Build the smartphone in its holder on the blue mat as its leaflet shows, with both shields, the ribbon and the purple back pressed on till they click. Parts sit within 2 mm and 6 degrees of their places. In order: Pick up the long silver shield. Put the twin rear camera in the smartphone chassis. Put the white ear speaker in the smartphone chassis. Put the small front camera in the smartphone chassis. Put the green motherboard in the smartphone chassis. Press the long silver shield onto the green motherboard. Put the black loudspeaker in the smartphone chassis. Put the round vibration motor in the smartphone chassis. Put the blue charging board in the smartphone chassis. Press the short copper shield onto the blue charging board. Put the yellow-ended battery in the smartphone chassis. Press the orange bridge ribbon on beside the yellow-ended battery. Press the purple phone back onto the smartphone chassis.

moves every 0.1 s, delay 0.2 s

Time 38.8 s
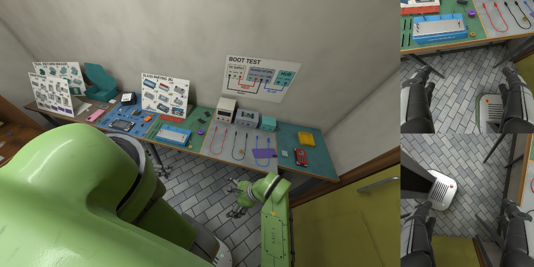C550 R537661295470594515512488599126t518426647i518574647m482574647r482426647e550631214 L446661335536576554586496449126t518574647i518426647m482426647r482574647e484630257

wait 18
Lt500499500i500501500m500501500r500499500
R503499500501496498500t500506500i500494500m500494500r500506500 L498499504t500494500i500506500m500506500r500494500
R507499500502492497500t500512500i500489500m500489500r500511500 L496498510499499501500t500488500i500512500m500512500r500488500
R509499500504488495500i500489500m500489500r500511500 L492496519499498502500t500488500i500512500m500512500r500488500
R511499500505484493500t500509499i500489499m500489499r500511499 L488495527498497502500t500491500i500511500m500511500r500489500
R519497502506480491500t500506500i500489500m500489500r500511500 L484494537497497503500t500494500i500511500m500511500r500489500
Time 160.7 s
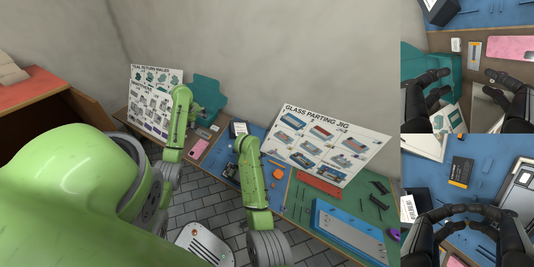C550 R558660346524590536489540409000t518493630i518506630m482510632r482490632e548624250 L497634389524590537451543424059t518537638i518463638m482462638r482538638e472617301

R478500508504475479500
R477500508503476477500
R476500508503477476500
R476502507502478475500
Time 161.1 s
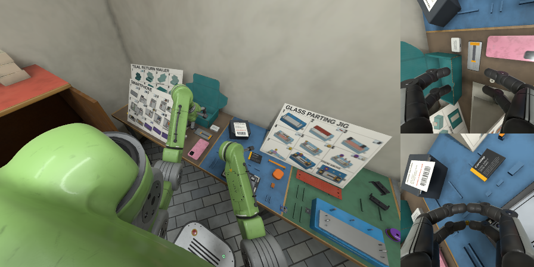C550 R549659350533580550534540415000t518493630i518506630m482510632r482490632e544627245 L497634389524590537451543424059t518537638i518463638m482462638r482538638e472617301

R477503506501479474500
R478503506501480473500
R479504505502482473500
R480505504505486476500
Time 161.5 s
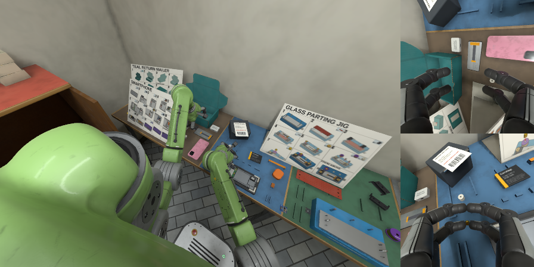C550 R539659354542565563570522432000t518493630i518506630m482510632r482490632e540629243 L498634389524590537452543424059t518537638i518463638m482462638r482538638e472617301

R483506503507491480500
R487507501511496485500
R490509500513498488500
R492509498513499492500
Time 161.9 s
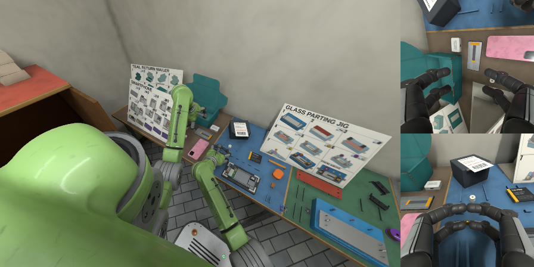C550 R532661357548546575584501445000t518493630i518506630m482510632r482490632e537631241 L498634389524590537452543424059t518537638i518463638m482462638r482538638e472617301

R495508498511500494500
R498506498508500496500
R500504498504500497500
R500502498502500499500
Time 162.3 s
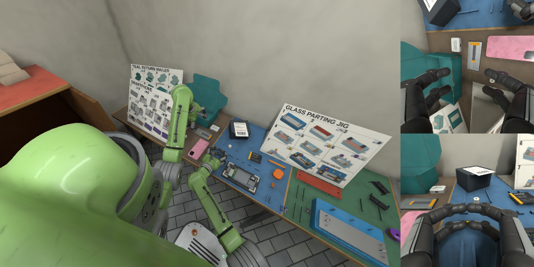C550 R529664357552527581584500446000t518493630i518506630m482510632r482490632e535635240 L498634389524590537452543424059t518537638i518463638m482462638r482538638e472617301

hold
hold
hold
hold
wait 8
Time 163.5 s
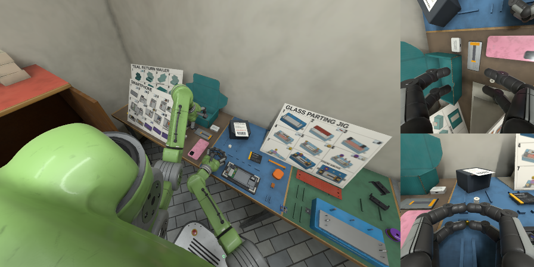C550 R529665357552524582584500446000t518493630i518506630m482510632r482490632e535636240 L498634389524590537452544424059t518537638i518463638m482462638r482538638e472617301

hold
hold
hold
hold
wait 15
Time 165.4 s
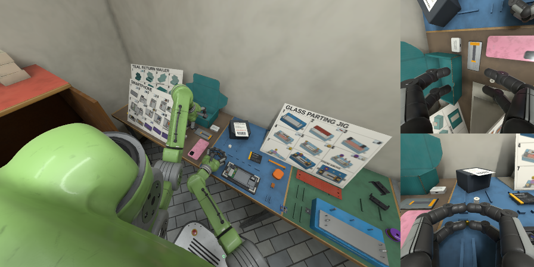C550 R529665357552524582584500446000t518493630i518506630m482510632r482490632e535636240 L498634389524590537452544424059t518537638i518463638m482462638r482538638e472617301

hold
hold
hold
hold
hold
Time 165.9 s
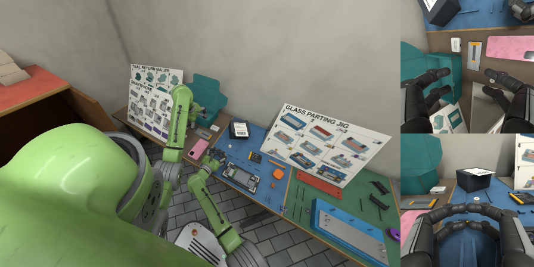C550 R529665357552524582584500446000t518493630i518506630m482510632r482490632e535636240 L498634389524590537452544424059t518537638i518463638m482462638r482538638e472617301

hold
hold
hold
hold
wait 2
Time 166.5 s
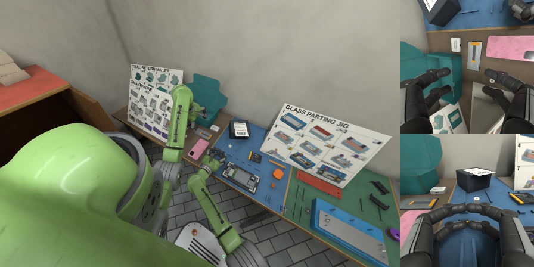C550 R529665357552524582584500446000t518493630i518506630m482510632r482490632e535636240 L498634389524590537452544424059t518537638i518463638m482462638r482538638e472617301

hold
hold
hold
hold
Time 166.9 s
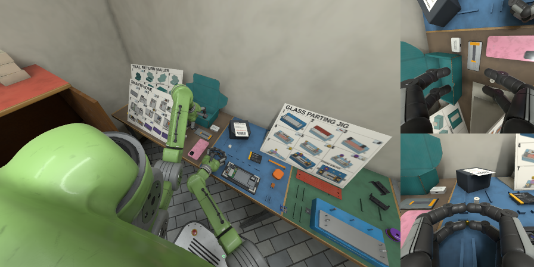C550 R529665357552524582584500446000t518493630i518506630m482510632r482490632e535636240 L498634389524590537452544424059t518537638i518463638m482462638r482538638e472617301

hold
hold
hold
hold
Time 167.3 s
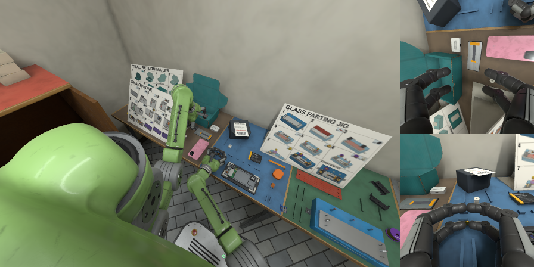C550 R529665357552524582584500446000t518493630i518506630m482510632r482490632e535636240 L498634389524590537452544424059t518537638i518463638m482462638r482538638e472617301

hold
hold
hold
hold
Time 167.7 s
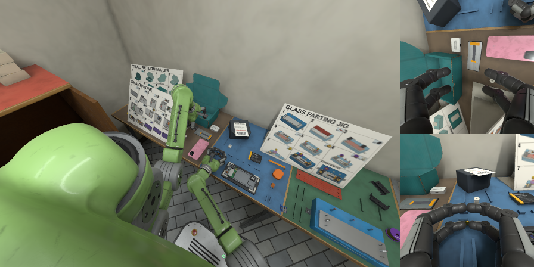C550 R529665357552524582584500446000t518493630i518506630m482510632r482490632e535636240 L498634389524590537452544424059t518537638i518463638m482462638r482538638e472617301

hold
hold
hold
hold
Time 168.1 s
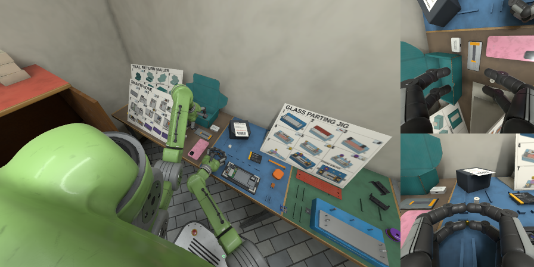C550 R529665357552524582584500446000t518493630i518506630m482510632r482490632e535636240 L498634389524590537452543424059t518537638i518463638m482462638r482538638e472617301

hold
hold
hold
R501500499
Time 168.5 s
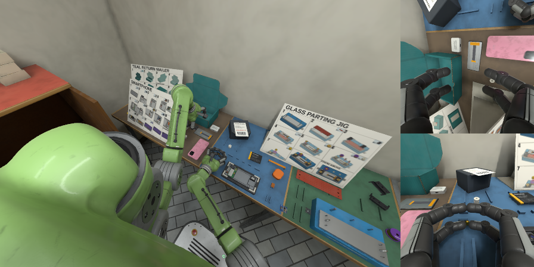C550 R529665357552524582584500446000t518493630i518506630m482510632r482490632e535636240 L498634389524590537452544424059t518537638i518463638m482462638r482538638e472617301

R501504499
R501508499
R501508499
R501506499
